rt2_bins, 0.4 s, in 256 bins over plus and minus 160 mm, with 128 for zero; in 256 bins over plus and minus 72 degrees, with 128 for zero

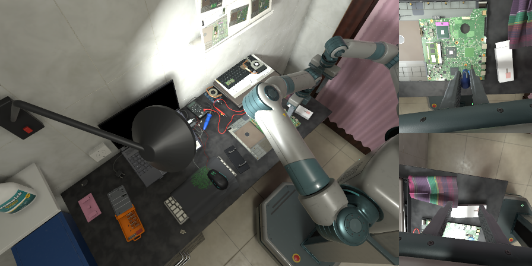R 497 -347 148, 0 0 -100, -100 1 0, 60. L 476 -158 116, 0 1 -100, 10 -100 0, 19. Base. Camera 252 577 1131, 39 -27 -88, -65 -76 -5

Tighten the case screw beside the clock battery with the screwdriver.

0 128 128 128 128 128 128 135 127 127 128 128 128 42 255 128 128 128
